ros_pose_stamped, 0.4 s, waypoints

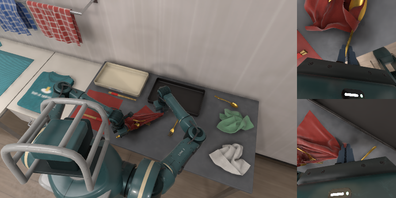R 540 -136 47, -1 0 -100, 64 -77 -1, 3. L 330 49 34, 2 -1 -100, -66 -75 0, 8. Base. Camera -62 -287 1122, 52 21 -83, 34 -94 -3
right_pose: {position: {x: 0.5403, y: -0.1363, z: 0.0472}, orientation: {x: -0.941, y: -0.339, z: 0.003, w: 0.002}}
right_gripper: {position: 0.0031}
left_pose: {position: {x: 0.3297, y: 0.0493, z: 0.0338}, orientation: {x: 0.935, y: -0.355, z: 0.010, w: 0.003}}
left_gripper: {position: 0.0083}
base: {forward: 0.0000, left: 0.0000, turn_left: 0.000}

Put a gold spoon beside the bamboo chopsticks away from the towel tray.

right_pose: {position: {x: 0.5467, y: -0.1425, z: 0.0492}, orientation: {x: -0.940, y: -0.340, z: 0.000, w: -0.005}}
right_gripper: {position: 0.0000}
left_pose: {position: {x: 0.3239, y: 0.0536, z: 0.0318}, orientation: {x: 0.936, y: -0.353, z: 0.003, w: 0.001}}
left_gripper: {position: 0.0043}
base: {forward: -0.0003, left: 0.0002, turn_left: 0.000}
